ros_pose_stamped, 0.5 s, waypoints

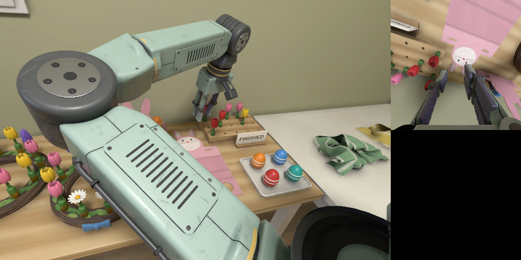R 624 -324 138, 25 -6 -97, 26 96 0, 35. Camera 311 132 455, 49 -66 -58, -77 -64 8
pose: {position: {x: 0.6242, y: -0.3237, z: 0.1378}, orientation: {x: 0.132, y: 0.983, z: -0.015, w: 0.128}}
gripper: {position: 0.0346}

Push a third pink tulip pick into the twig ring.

pose: {position: {x: 0.6323, y: -0.5090, z: 0.1267}, orientation: {x: 0.291, y: 0.948, z: -0.038, w: 0.124}}
